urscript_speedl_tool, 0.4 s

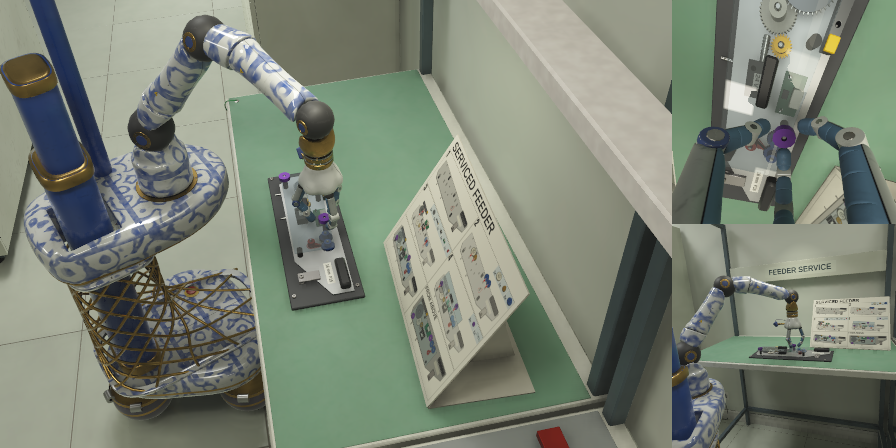R -94 1041 1178, -1 100 1, 100 1 -6, 37, tips 0 -26 146, 23 13 146, -23 13 147. Base. Camera 1093, -4 67 74, 100 7 0

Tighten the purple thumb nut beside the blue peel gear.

speedl(in_tool([0.000, -0.001, -0.001, 0.00, 0.00, -2.05]), a=5)
rq_move(189)
set_thumb([0.000, 0.000, 0.000])
set_index([0.000, 0.000, 0.000])
set_middle([0.000, 0.000, 0.000])
set_base([0.000, 0.000, 0.000])
